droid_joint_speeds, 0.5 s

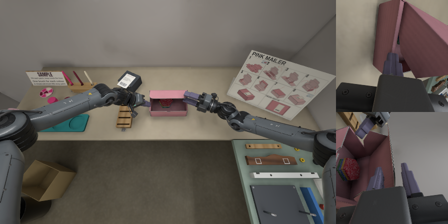R joints 77 43 -122 83 37 24 -2, 612 -94 199, 42 91 -4, 9 0 100, 36. L joints 84 34 -113 75 -26 16 143, 635 121 86, 26 -57 -78, -1 -81 59, 0. Torso joints 618. Base. Head 0 62. Camera 225 0 753, 47 0 -88, 0 -100 0

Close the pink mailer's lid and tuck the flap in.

[0.45, 0.36, 0.06, 0.83, -0.79, -1.01, 0.14, 0.44, 0.00, 0.00, 0.00, 0.00, 0.00, 0.00, 0.00, 1.00, 0.000, 0.000, 0.000, 0.000, 0.00, 0.00]
